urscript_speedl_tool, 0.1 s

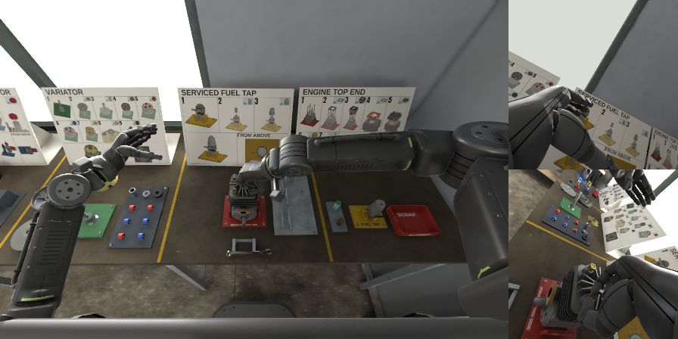R -8 495 303, 0 100 0, -91 0 42, 3, tips 18 28 90, 15 50 92, 5 37 59, -8 34 54, -17 34 48. L -255 378 377, 90 22 38, 35 17 -92, 81, tips 13 10 103, 18 -89 104, 3 -89 105, -11 -90 102, -24 -88 86. Base. Head 0 53. Camera 677, 0 80 60, 100 0 0

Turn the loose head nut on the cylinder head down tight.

speedl(in_tool([-0.003, -0.003, 0.000, 0.00, 0.00, 0.00]), a=5) # right
rq_move(237) # right
set_thumb([-0.038, 0.001, 0.000]) # right
set_index([0.034, -0.006, -0.002]) # right
set_middle([0.000, 0.000, 0.000]) # right
set_ring([0.000, 0.000, 0.000]) # right
set_little([0.000, 0.000, 0.000]) # right
speedl(in_tool([0.000, 0.000, 0.000, 0.00, 0.00, 0.00]), a=5) # left
rq_move(0) # left
set_thumb([0.000, 0.000, 0.000]) # left
set_index([0.000, 0.000, 0.000]) # left
set_middle([0.000, 0.000, 0.000]) # left
set_ring([0.000, 0.000, 0.000]) # left
set_little([0.000, 0.000, 0.000]) # left
set_base([0.000, 0.000, 0.00])
set_head([0.00, 0.00])
